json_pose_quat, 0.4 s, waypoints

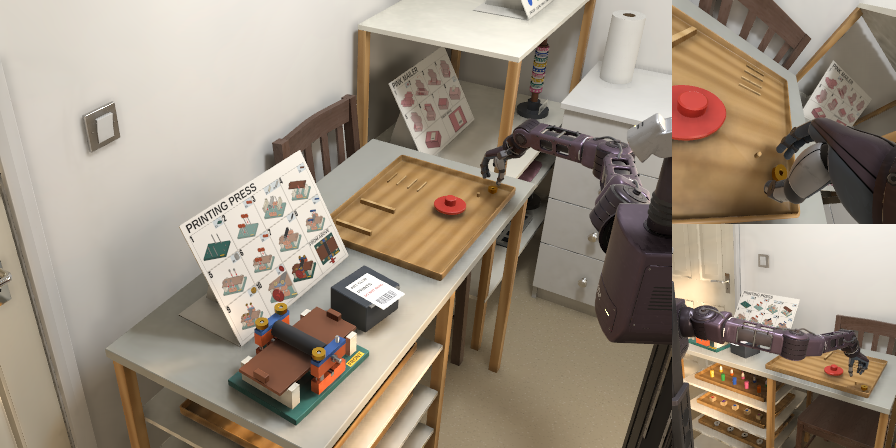R 228 -738 77, 0 1 -100, 56 -83 -1, 36, tips 12 15 105, 20 63 106, 6 64 105, -8 34 55, -18 33 50. Base. Camera 578 1159 1153, 4 -83 -55, -100 -5 0
{"arm": {"position": [0.228, -0.738, 0.077], "rotation": [0.004, -0.957, -0.291, -0.001], "gripper": 0.036, "thumb": [0.012, 0.015, 0.105], "index": [0.020, 0.063, 0.106], "middle": [0.006, 0.064, 0.105], "ring": [-0.008, 0.034, 0.055], "little": [-0.018, 0.033, 0.050]}, "base": [0.000, 0.000, 0.000]}

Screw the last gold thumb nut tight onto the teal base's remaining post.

{"arm": {"position": [0.215, -0.778, 0.054], "rotation": [0.000, -0.965, -0.262, -0.001], "index": [0.020, 0.064, 0.106], "little": [-0.018, 0.033, 0.049]}}
